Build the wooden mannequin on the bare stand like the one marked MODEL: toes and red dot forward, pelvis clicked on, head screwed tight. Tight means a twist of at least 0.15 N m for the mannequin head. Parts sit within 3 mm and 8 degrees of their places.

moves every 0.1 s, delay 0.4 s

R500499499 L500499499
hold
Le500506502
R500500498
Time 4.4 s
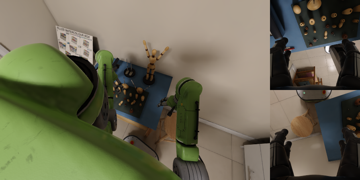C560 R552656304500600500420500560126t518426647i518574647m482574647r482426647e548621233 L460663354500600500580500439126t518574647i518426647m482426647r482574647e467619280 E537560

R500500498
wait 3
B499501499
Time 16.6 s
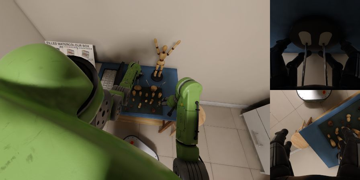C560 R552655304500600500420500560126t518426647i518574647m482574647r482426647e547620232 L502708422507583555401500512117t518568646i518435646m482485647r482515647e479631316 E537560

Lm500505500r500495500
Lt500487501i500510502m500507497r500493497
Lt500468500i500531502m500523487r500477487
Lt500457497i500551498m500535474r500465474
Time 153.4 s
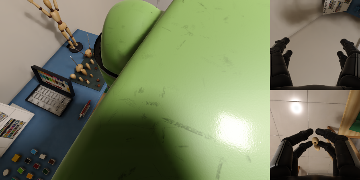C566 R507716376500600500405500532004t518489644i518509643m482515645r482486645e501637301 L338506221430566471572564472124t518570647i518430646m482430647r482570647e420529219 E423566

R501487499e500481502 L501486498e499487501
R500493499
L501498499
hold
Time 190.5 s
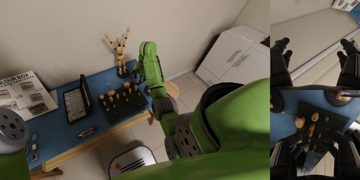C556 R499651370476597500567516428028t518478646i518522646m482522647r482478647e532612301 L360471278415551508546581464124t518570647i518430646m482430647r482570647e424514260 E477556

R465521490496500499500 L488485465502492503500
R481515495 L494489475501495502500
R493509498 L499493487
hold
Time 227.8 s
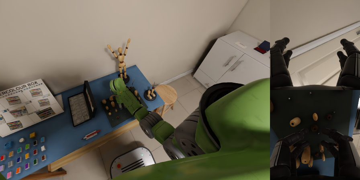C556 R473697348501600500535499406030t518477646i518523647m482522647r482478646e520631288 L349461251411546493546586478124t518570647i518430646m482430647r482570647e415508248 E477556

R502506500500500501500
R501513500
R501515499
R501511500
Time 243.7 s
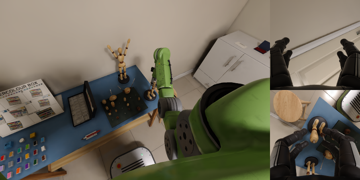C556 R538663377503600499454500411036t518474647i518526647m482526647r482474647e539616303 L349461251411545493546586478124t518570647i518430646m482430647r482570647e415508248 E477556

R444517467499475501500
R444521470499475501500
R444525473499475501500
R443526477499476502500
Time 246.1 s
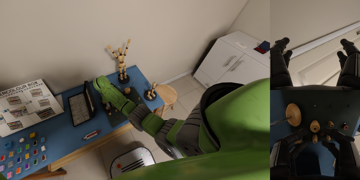C556 R451689347500600500553500415036t518474646i518526647m482526647r482474647e507623294 L349461251411546493546586478124t518570647i518430646m482430647r482570647e415508248 E477556

R502505499
R503510499
R503513499
R502511500
R502508499
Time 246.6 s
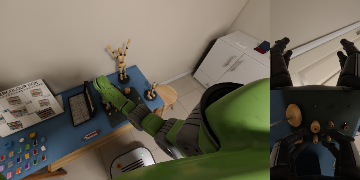C556 R450690347500600500553500415036t518474646i518526647m482526647r482474647e506623294 L349461251411546493546586478124t518570647i518430646m482430647r482570647e415508248 E477556

R501505499t500503500i500497500m500497500r500503500
R501502499t500508500i500495500m500495500r500508500
Rt500505500r500507500
Rt500505500i500495500m500495500
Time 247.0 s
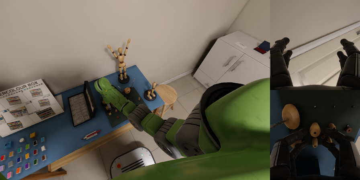C556 R451695347500600500553500415036t518474646i518526647m482526647r482474647e507624294 L349461251411546493546586478124t518570647i518430646m482430647r482570647e415508248 E477556

Rt500504500i500495500m500495500r500505500
Ri500495500m500495500
Rt500503498i500494498m500496498r500505498
Rt500507497i500488495m500491496r500510496
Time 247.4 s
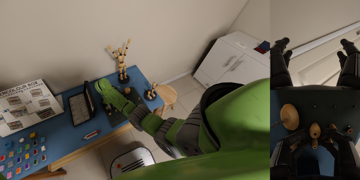C556 R451696347500600500553500415026t518480646i518522647m482521647r482480647e507625294 L349461251411546493546586478124t518570647i518430646m482430647r482570647e415508248 E477556

R501499499t500511495i500483493m500487494r500514494
R501495499
R502490499t500513496m500492498r500508497
R506481500500503500500
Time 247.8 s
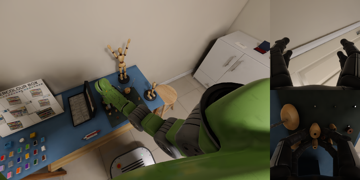C556 R451696347500600500553500415023t518481646i518520647m482516646r482485646e507625294 L349461251411546493546586478124t518570647i518430646m482430647r482570647e415508248 E477556

R512473501500507500500t500512496m500496499
R526465504500512500500
R541462507499516499500
R551461513499518499500
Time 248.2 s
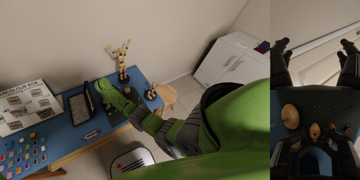C556 R451693347500600500553500415021t518482646i518519646m482507642r482494642e507625294 L349461251411546493546586478124t518570647i518430646m482430647r482570647e415508248 E477556

R555462518499519499500
R556464523499519499500
R555466527499520499500
R555468529499520499500
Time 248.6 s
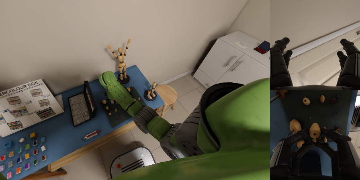C556 R463679349500600500536500407021t518482646i518519646m482507643r482494642e513624292 L349461251411546493546586478124t518570647i518430646m482430647r482570647e415508248 E477556

R556469529499519499500
R558471529500519499500
R559473529501519499500
R557476526501517499500
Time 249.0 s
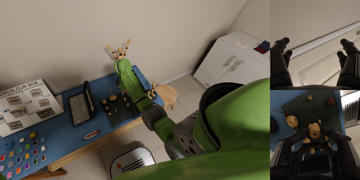C556 R485665359499600500510500400021t518482646i518519646m482507643r482494642e521620293 L349461251411545493546586478124t518570647i518430646m482430647r482570647e415508248 E477556

R552480522500514499500
R539488515500509499500
R524496509
R511500503
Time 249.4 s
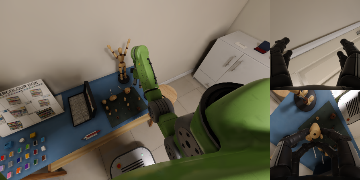C556 R508653371499600500483500401021t518482646i518519646m482507643r482494642e528614299 L349461251411545493546586478124t518570647i518430646m482430647r482570647e415508248 E477556

hold
hold
hold
R501499499
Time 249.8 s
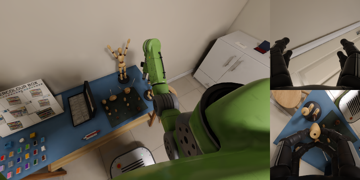C556 R522650377500600500473500404021t518482646i518519646m482507643r482494642e533610304 L349461251411545493546586478124t518570647i518430646m482430647r482570647e415508248 E477556

hold
R501499499
hold
hold
R506501496501500499500
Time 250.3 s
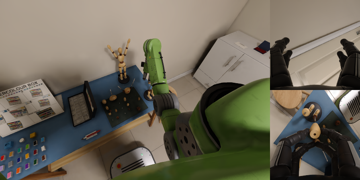C556 R522650377500600500473500404021t518482646i518519646m482507643r482494642e534610304 L349461251411545493546586478124t518570647i518430646m482430647r482570647e415508248 E477556

R510504495501500498500
R509506496
R504506498
R501506499
R500507499
R500509499
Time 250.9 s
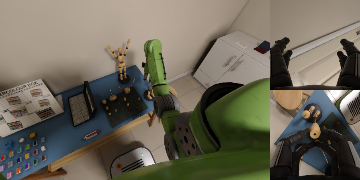C556 R524650376502600501473501404021t518482646i518519646m482507643r482494642e534611303 L349461251411545493546586478124t518570647i518430646m482430647r482570647e415508248 E477556

R500513499e500502497 Le501500501
R500522499
R501529499
R501531498
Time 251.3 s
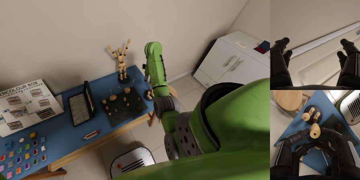C556 R525653376502600501473501404021t518482646i518519646m482507643r482494642e534613302 L349461251411545493546586478124t518570647i518430646m482430647r482570647e415508248 E477556

R501526499
R500519499501500500500
R500511499
R501505499
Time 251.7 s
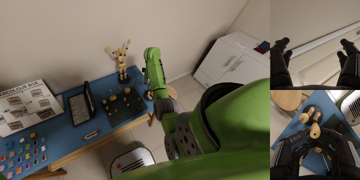C556 R525663376502600500473501404021t518482646i518519646m482507643r482494642e535616301 L349462251411545493546586478124t518570647i518430646m482430647r482570647e415509248 E477556

R501501499
hold
hold
Rt500509497i500488497m500497499r500503499
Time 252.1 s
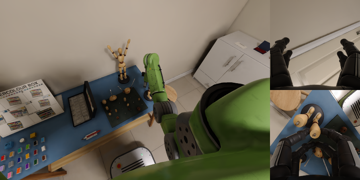C556 R525671376502600501473502404021t518482646i518519646m482507643r482494642e535621300 L349462251411546493546586478124t518570647i518430646m482430647r482570647e415509248 E477556

Rt500503499i500496499m500499500r500501500
Rt500499500i500501500m500501500r500499500
Rt500499500m500501500r500499500
Rt500498500i500502500m500502500r500498500
Rt500498500i500502500m500503500r500497500
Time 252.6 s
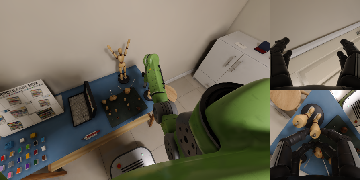C556 R525671376502600501473502404022t518481647i518519646m482507643r482493643e535621300 L349462251411545493546586478124t518570647i518430646m482430647r482570647e415509248 E477556

Rt500494500i500506500m500509501r500492501
Rt500495500m500512502r500487502
Rt500497500i500503500m500512503r500487503
Rm500509503r500490503
R501498499i500499500m500506502r500494502
R501491499
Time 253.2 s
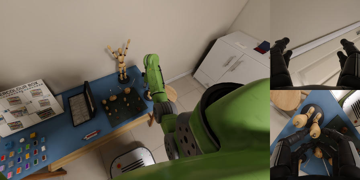C556 R525672376502600501473502404029t518478647i518523646m482511643r482490643e535621300 L349462251411545493546586478124t518570647i518430646m482430647r482570647e415509248 E477556

R501482499r500498500
R500474499m500501500
R500470499
R500474499
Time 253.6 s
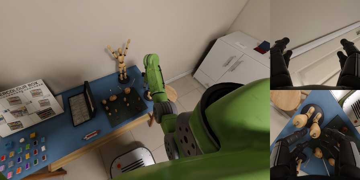C556 R525671376502600501473502404035t518475647i518526646m482523646r482477646e535621300 L349462251411545493546586478124t518570647i518430646m482430647r482570647e415509248 E477556

R501482499
R501491499
hold
hold
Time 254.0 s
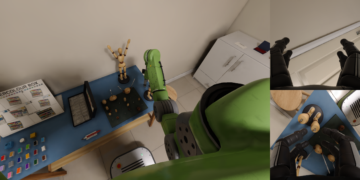C556 R525662376502600502473502404034t518475647i518525646m482525647r482475646e535617300 L349462251411545493546586478124t518570647i518430646m482430647r482570647e415509248 E477556

hold
R493493498500498500500
R484486496500496500500
R475480494500494500500
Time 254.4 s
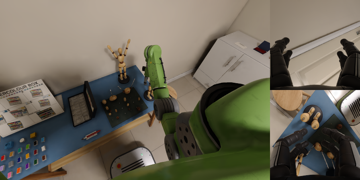C556 R525657376502600501473502404034t518475647i518525646m482525647r482475646e535614301 L349462251411545493546586478124t518570647i518430646m482430647r482570647e415509248 E477556

R472479493500493500500
R476482494500494500500
R483487496500495500500
R492493498
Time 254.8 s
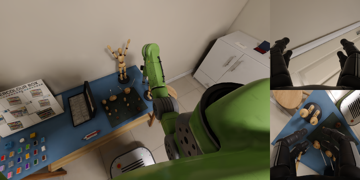C556 R520654375502600501477502403034t518475647i518525646m482525647r482475646e533613301 L349462251411545493546586478124t518570647i518430646m482430647r482570647e415509248 E477556

hold
hold
hold
hold
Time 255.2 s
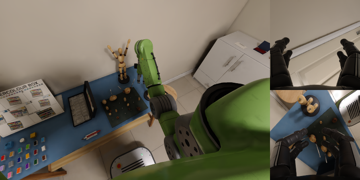C556 R511647373503600502485502401034t518475647i518525646m482525647r482475646e530609301 L349462251411546493546586478124t518570647i518430646m482430647r482570647e415509248 E477556

R501503499e500503501 L501503498e499505502
R501509499e500508501 L501509498e498511502
R501517499e500514500 L501517499e498518503
R500520499e500518500 L501520500e498521503
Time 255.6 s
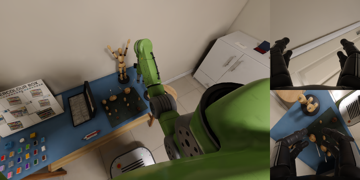C556 R511647373502600502485502401034t518475647i518525646m482525647r482475646e529608301 L349462251411545493546586478124t518570647i518430646m482430647r482570647e415509248 E477556

R500520499e500520501 L501520500e499521502
R501519499e500521501 L501519499e500520501
R501519499e500521501 L502520498e500521501
R501520499e500521501 L502520497e500522501
